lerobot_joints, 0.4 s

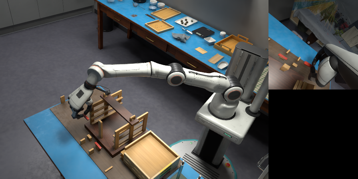R joints 48 69 26 -5 69 -61, 660 -592 173, -15 -7 -99, 97 -22 -13, 0, tips 24 50 155, 26 78 158, 9 61 93, -13 58 83, -28 56 76. Torso joints 580. Base. Camera 1330 203 1255, -63 -43 -65, -61 79 7
{"j1.pos": 48.2, "j2.pos": 68.6, "j3.pos": 25.7, "j4.pos": -4.5, "j5.pos": 69.5, "j6.pos": -61.3, "grip.pos": 0, "thumb_x.pos": 24.4, "thumb_y.pos": 50.4, "thumb_z.pos": 155.0, "index_x.pos": 26.3, "index_y.pos": 77.6, "index_z.pos": 157.6, "middle_x.pos": 9.2, "middle_y.pos": 60.9, "middle_z.pos": 92.7, "ring_x.pos": -13.2, "ring_y.pos": 57.5, "ring_z.pos": 83.1, "little_x.pos": -28.4, "little_y.pos": 55.7, "little_z.pos": 75.5, "t1.pos": 579.9, "forward.pos": 0.0, "left.pos": 0.0, "turn_left.pos": 0.0}

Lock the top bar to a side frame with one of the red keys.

{"j1.pos": 51.7, "j2.pos": 70.0, "j3.pos": 16.6, "j4.pos": -7.9, "j5.pos": 80.5, "j6.pos": -66.0, "grip.pos": 0, "thumb_x.pos": 25.3, "thumb_y.pos": 55.9, "thumb_z.pos": 152.8, "index_x.pos": 26.8, "index_y.pos": 73.1, "index_z.pos": 154.2, "middle_x.pos": 9.2, "middle_y.pos": 60.9, "middle_z.pos": 92.6, "ring_x.pos": -13.6, "ring_y.pos": 58.0, "ring_z.pos": 82.5, "little_x.pos": -27.9, "little_y.pos": 56.0, "little_z.pos": 75.8, "t1.pos": 580.9, "forward.pos": 0.0, "left.pos": -0.1, "turn_left.pos": 0.0}
